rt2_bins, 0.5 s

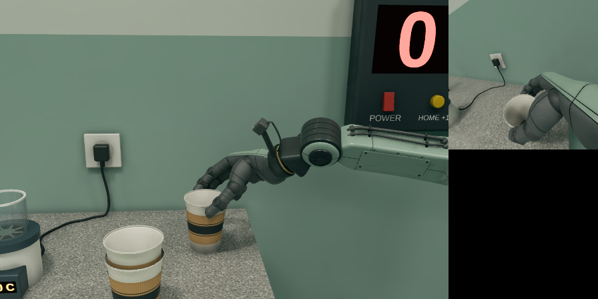R 290 757 110, -10 72 -69, 99 14 0, 82, tips 19 6 149, 31 107 150, 8 106 150, -13 49 74. Camera -543 797 447, 96 -8 -27, -8 -100 1

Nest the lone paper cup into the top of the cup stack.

0 122 131 184 128 128 128 82 128 128 128 128 128 128 128 128 128 128 128 128
